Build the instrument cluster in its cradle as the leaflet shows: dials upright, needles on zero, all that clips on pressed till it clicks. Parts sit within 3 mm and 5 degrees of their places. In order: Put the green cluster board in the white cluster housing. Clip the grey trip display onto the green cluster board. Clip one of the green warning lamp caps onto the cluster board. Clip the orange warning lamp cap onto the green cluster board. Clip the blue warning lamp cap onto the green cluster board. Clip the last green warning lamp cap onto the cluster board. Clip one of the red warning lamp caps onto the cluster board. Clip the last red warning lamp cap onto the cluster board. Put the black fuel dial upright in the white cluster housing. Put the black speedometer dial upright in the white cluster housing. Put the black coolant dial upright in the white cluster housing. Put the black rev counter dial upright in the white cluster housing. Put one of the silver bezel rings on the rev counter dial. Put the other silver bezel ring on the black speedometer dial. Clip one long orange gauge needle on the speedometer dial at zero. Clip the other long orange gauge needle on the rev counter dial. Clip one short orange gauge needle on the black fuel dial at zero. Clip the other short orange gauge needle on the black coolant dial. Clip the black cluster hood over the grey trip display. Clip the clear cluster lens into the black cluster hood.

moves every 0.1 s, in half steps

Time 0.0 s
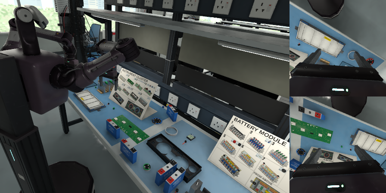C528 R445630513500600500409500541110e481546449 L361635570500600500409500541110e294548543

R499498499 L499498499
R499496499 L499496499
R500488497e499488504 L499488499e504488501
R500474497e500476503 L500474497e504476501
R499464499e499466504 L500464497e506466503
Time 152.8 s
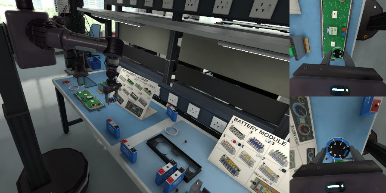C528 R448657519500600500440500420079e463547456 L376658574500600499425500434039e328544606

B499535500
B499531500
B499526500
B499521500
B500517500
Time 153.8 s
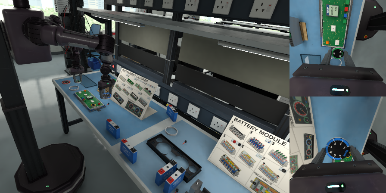C528 R436657531500600500441500419079e449547470 L365658586500600500425500434039e315544620

R466526486500476500500 L501546496
R458534486500470500500 L503558497
R458534486500468500500 L504560496500502500500
R463528486500472500500 L503552497e514540489
R472522486500478500500 L501538496e500538492
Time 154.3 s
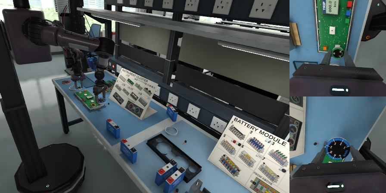C528 R426666527500600500465500406079e449551472 L366673585499600500425499434039e320553618

R485510493503488500500 L500520497e496524496
L499506499
R499498499500500500500 L499500499
hold
hold
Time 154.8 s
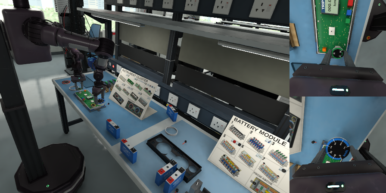C528 R425667527500600500468500405079e448552473 L366675585500600500425500434039e319557617

hold
L499502501501500499500
L497508503
L499510501
L500510500
L499516499
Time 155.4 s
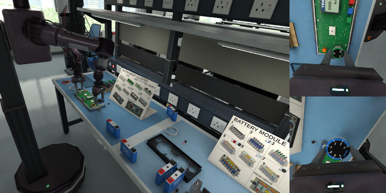C528 R425667527500600500468500405079e448552473 L366677586500600500425500434039e319558617

L499522499
L499526499
L497524500
L499514499
L499504499
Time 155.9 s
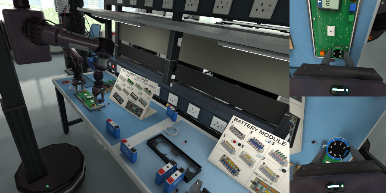C528 R425667527500600500468500405079e448552473 L366683586500600500425500434039e321561615

hold
hold
L499502499500500500510
L499502499500500500508
hold
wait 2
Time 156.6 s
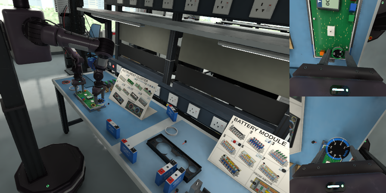C528 R425667527500600500468500405079e448552473 L366684586500600500425500434047e321562615

hold
R487502510 L499482499
R469508531 L499456499501496499500
R453514552 L496442504501482499512
R441518566e471526582 L487444513500462500500
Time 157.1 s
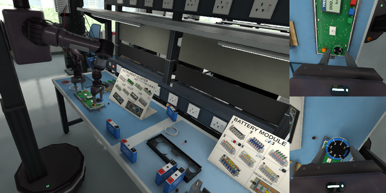C528 R419669533500600500468500405079e446555480 L366676586501600501429501430047e318557617

R437520570 L474458525499448501517
R439520569 L456476543500442500500
R446516559 L442490555500442500523
R457512545 L436498560500442500500
R473508527 L437498562500442500506
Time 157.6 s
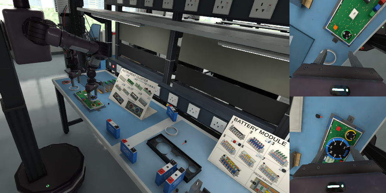C528 R404675551500600500468500405079e436563499 L353670599500600500475501403070e299554620

R489502511 L436498563500442500500
R500498500500502500500 L436498563500442500506
R501498496 L436500563500442500500e442482492
L437500565500442500506
L437498565500442500500
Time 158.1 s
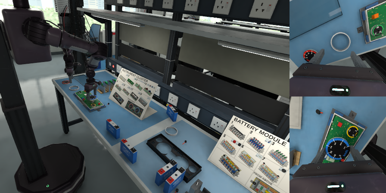C528 R403675552500600500467500406079e435564500 L336670617500600500531500405088e280550618

L434498565500444500504
L436498563500444500500
L437498562501442501500
L439502560501442501500
L446510553500444500500
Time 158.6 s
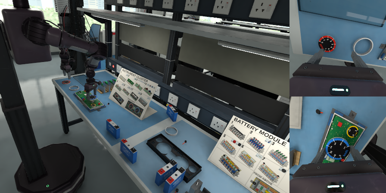C528 R403675552500600500467500406079e435564500 L318670635500600500577500436092e269548614

L457522542501444499500
L473530527501452499500
L487534510500464500500
L496528501501476501500
L499512499501488501500
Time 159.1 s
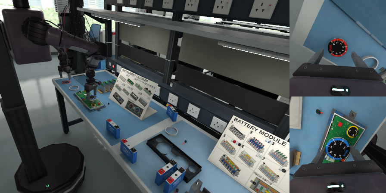C528 R403675553500600500467500406079e435564500 L311678642500600500596500471092e271551614

hold
L500498497
hold
hold
hold
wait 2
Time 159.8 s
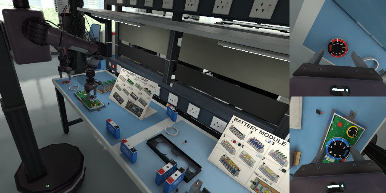C528 R403675553500600500467500406079e435564500 L311679642500600500596500472092e272551614

R503500497 L501496496
hold
L500496497
hold
hold
L499522499500502500500
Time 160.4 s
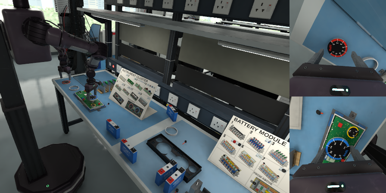C528 R403675552500600500467500406079e435564500 L311679642500600500596500472092e271551614

L497544497e534524509
R500498497 L499546496500502500500e537524509
L501534499
L499518496
hold
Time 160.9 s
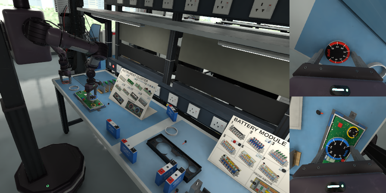C528 R403675552500600500467500406079e435564500 L311689642500600500596500471092e278556616

hold
hold
L500498500500500500477
hold
L500498497
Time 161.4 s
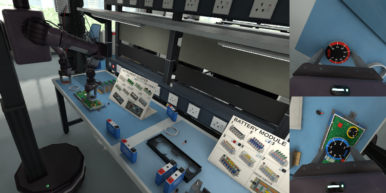C528 R403675552500600500467500406079e435564500 L311689642500600500596500471092e278556616

hold
hold
hold
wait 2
R519492476 L506468492500498500500
R540484452e531476461 L514438483500492500500
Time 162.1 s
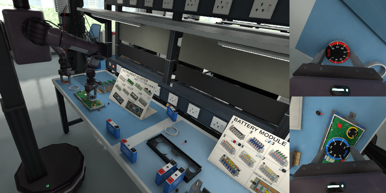C528 R405675551500600499467500406079e436563498 L312687642500600500596500472079e276555616

R553478434e540468444 L533424468500482500500
R560476427500498500500e539468434 L551428450500474500500
R560478427e535470430 L563444438500470500500
R556480434e527474431 L570462434500470500500
R546482447500500500500e519476445 L573480431499472501500
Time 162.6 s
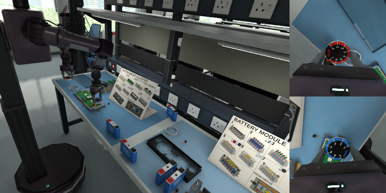C528 R420669532500600500468500405079e447555479 L326670628500600500600500495079e272549615

R533486459 L574490430500472500500
R517492478 L574496427500472500500
L574496427500474500500
R500498497 L576498429500474500500
L576498426500472500500
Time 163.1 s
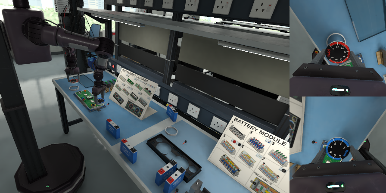C528 R425667527500600500468500405079e448552473 L347669609500600500598500521079e287556618

L576498426500472500500e582526504
L574498427500474500500e586528496
L576502429500472500500e585534489
L574508427500470500500
L571514430500468500500
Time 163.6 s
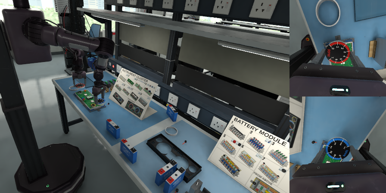C528 R425667527500600500468500405079e448552473 L368670589500600500588500547079e309565616

L568518436500468500500
L554520447501474499500
L537518461501480499500
L519510479500488500500
L506502494
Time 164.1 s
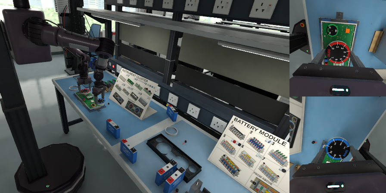C528 R425667527500600500468500405079e448552473 L381675577500600501576500565079e323573609

hold
hold
hold
hold
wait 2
R497498500 L496500501
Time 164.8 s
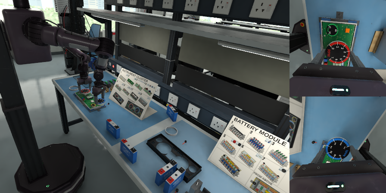C528 R425667527500600500468500405079e448552473 L382675577499600500576500565079e324573609

hold
hold
hold
L497504500500498500500
L499508501500496497500
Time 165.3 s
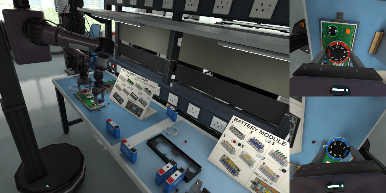C528 R425667527500600500468500405079e448552473 L381676577500600500575500566079e323573609

L500510500
L497510500
L499516499
L499522499
L499526499
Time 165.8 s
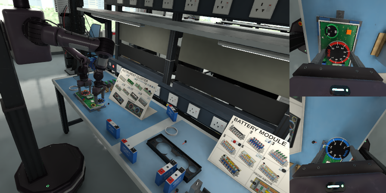C528 R425667527500600500468500405079e448552473 L381681577500600500575499566079e323575608

L499524499
L497514500
hold
hold
L497502500500500500510
L497502500500500500508
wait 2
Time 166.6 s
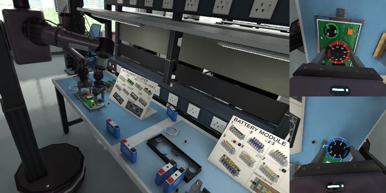C528 R425667527500600500468500405079e448552473 L381683577500600500575500566079e324577607

hold
hold
R487502513 L496486499
R469508534 L493462501e498480513
R451516553 L483444514500502500506e484468524
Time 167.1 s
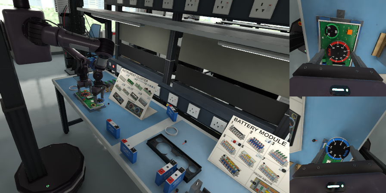C528 R422668531500600500468500405079e447553477 L381680577500600500575499566087e323575608

R440520565 L464444532500506500500e463462531
R436520569501500499500 L444458549500508500508
R436518569 L433474557500508500500
R444516558 L429488559499508501507
R457512545 L429494562499508501500
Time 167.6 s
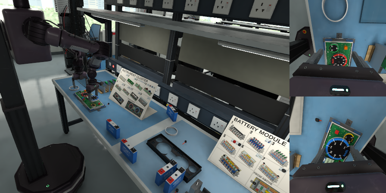C528 R406674549501600500468500405079e438562496 L366670591500600500579500561098e306565616

R474508528 L430500563500508500503
R489504511 L432506562500508500500
L433514557500508500500
L437522553500508500500
L447530543501508501500e473492498
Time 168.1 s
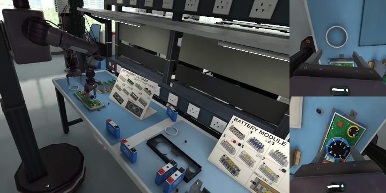C528 R402675553501600500468500405079e435564500 L348674608500600500584500555101e288560617

L462532532e490500499
L479522521501502499500e496502499
L490510507
L499500499
R500498497
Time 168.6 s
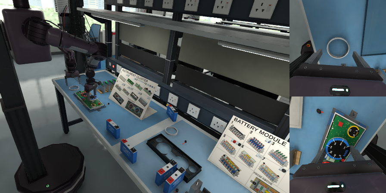C528 R403675553501600500468500405079e435564500 L342679613500600500585500553101e285559617

hold
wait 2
L501498496
hold
L501498496
hold
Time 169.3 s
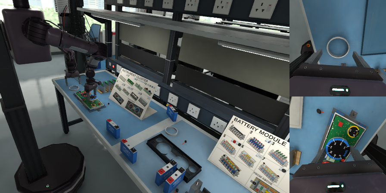C528 R403675553501600500468500405079e435564500 L342679613500600500585499553101e286560617

hold
R500502494
R501506490497498500500
R500508492
R499510496500500500500
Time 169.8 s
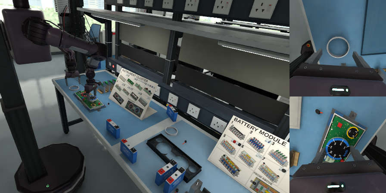C528 R403677552501600499468499405079e434565500 L342679613500600500585500553101e286560617

R500516497e493504507
R500520497
R500524497
R500526497
R500514497
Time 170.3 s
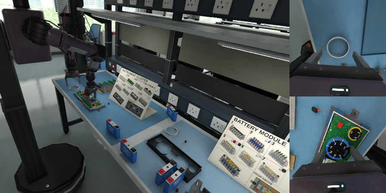C528 R403683552501600499468499405079e432567502 L342679613500600500585500553101e286559617

hold
hold
hold
R500500497500500500510
R500500497500500500508
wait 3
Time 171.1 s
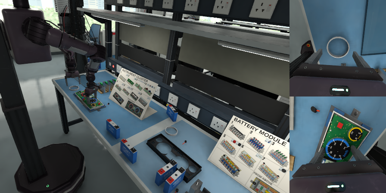C528 R403684552501600499468499405087e432568502 L342679613500600500585500553101e286559617

hold
R499494499
R500474494500498500500 L499498499500502500500
R507454487500492500500 L500498500500502503500
R530454468500476500500 L500498500
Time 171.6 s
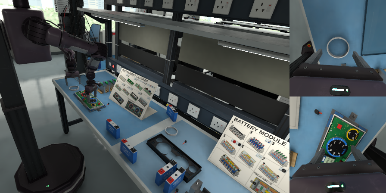C528 R403678551501600499471499404087e434565500 L342679613500600500585500552101e286560617

R547464448501460501460
R557472435501450501460e541448454
R554478435500450500460
R533488459500470500500
R509496486500492500468
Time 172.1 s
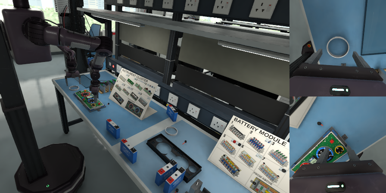C528 R416671537500600500509500400051e444553488 L342679613499600500586501552101e287560617

hold
hold
hold
hold
hold
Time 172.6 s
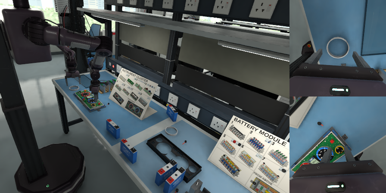C528 R416671537500600500509500400041e444553488 L342679613499600500586501552101e287560617

hold
hold
R501500496
hold
hold
hold
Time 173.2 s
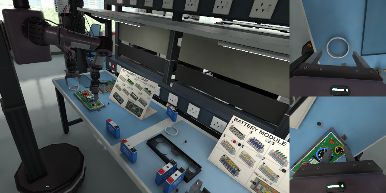C528 R416672537500600500508500400041e444553488 L342679613499600500586501552101e287560617

L499520499500500497500
L500542500
L499546499
L501534499
L500518497
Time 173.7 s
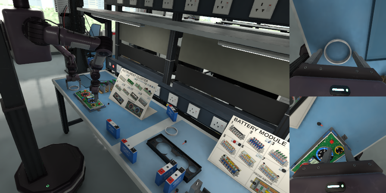C528 R416672537500600500508500400041e444553488 L342688614500600500586500552101e290564616

R500498497
hold
L500498497500500500477
L500498497
hold
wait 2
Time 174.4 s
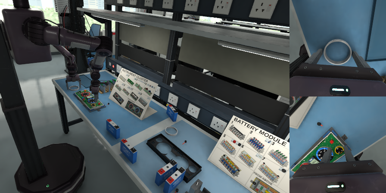C528 R416671537500600500508500400041e444553488 L342689613500600500586500552101e290565616

hold
hold
hold
hold
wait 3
R521492476500480500492 L503470494
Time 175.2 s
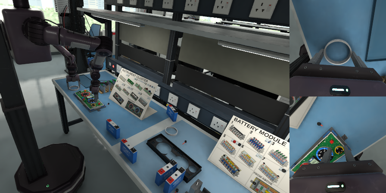C528 R417671537500600500511500401041e444553488 L342688613500600500586500552088e290565616

R543484452500460500483e522482445 L509440489
R556480437501452501500e523490421 L523424478
R559480434501448501488e519486420 L536426462
R551482444500454500500e512488432 L551442450
R537488458500466500500e506494449 L563464438
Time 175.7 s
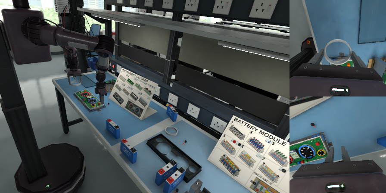C528 R431666521500600500552500414023e449548469 L352670604501600500586500552088e289559618

R520494478499482501500e502502473 L568482436
Re500502494 L568492433
L568500433
L567506431e588526484
L564512434
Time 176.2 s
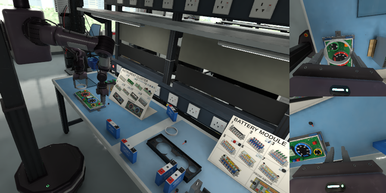C528 R433666520499600499556500417023e450548465 L371670586500600500586500552088e310566616

L561516440
L546522452
L531522469
L514514483
L503504494
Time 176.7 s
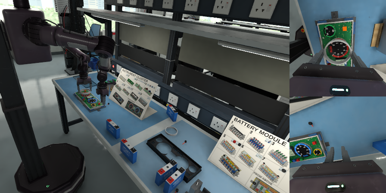C528 R433666520499600500556500417023e450548465 L381675576500600500586500552088e324572610

hold
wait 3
L499500499
hold
hold
hold
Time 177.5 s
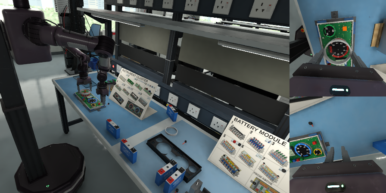C528 R433666520499600500556500417023e450548465 L381675576500600500586500552088e324572610

L497508506492500494500
L496516510482500490500
L494518508486500491500
L496516504
L497510500499500499500
